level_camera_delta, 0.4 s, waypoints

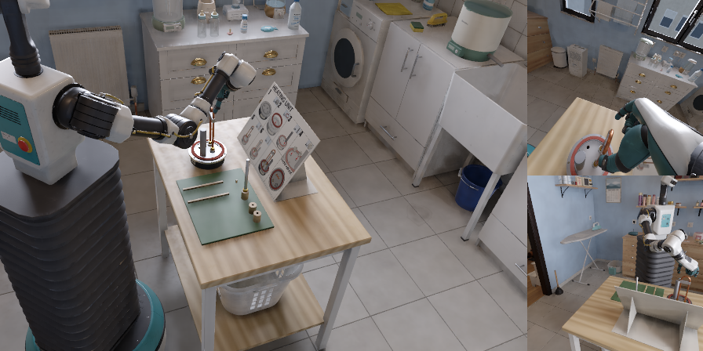R -105 975 1523, -32 94 -11, -31 0 95, 48, tips 15 4 124, 15 89 126, 7 44 74, -10 40 66, -22 39 59. Base. Camera 1233, 6 65 76, 100 -9 0

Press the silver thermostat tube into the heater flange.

R523483482506491493481t500513500i500487500m500500500l501500499 B500500500
